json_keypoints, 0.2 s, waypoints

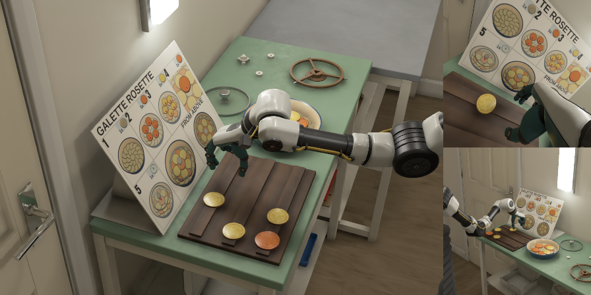R 598 -389 79, -1 0 -100, 85 -53 -1, 59, tips 15 10 124, 24 84 126, 7 84 125, -10 40 66, -22 40 59. Base. Camera 694 721 1033, -6 -78 -63, -100 7 0
{"arm": {"points": [598.9, -389.0, 199.4, 564.5, -368.1, 79.7, 631.3, -409.7, 79.1], "thumb": [14.6, 10.0, 124.4], "index": [24.0, 83.7, 125.6], "middle": [6.5, 83.7, 125.2], "ring": [-9.7, 40.3, 65.7], "little": [-21.8, 39.6, 59.2]}, "base": [0.0, 0.0, 0.000]}

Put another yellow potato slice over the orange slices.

{"arm": {"points": [625.3, -354.9, 194.4, 590.2, -335.9, 74.5, 660.1, -372.9, 74.2], "thumb": [14.7, 9.7, 124.4], "index": [23.9, 83.9, 125.6], "middle": [6.5, 83.9, 125.2], "ring": [-9.7, 40.3, 65.2], "little": [-21.7, 39.6, 59.3]}, "base": [-0.1, -0.1, 0.001]}
